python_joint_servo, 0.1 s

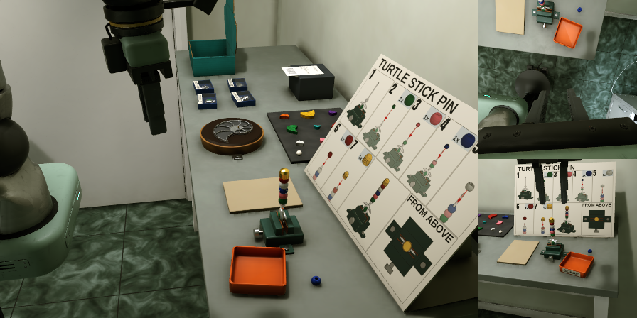R joints 17 0 -24 97 3 82 126, 352 -260 1171, 7 2 -100, 21 -98 -1, 32. Torso joints 466. Camera 375 -838 1436, 14 85 -50, 99 -16 0
arm.servo_j([0.301, -0.006, -0.425, 1.689, 0.059, 1.423, 2.199])
arm.gripper.move(0.032)
torso.move(0.466)

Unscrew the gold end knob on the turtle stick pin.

arm.servo_j([0.259, 0.068, -0.380, 1.635, 0.070, 1.411, 2.110])
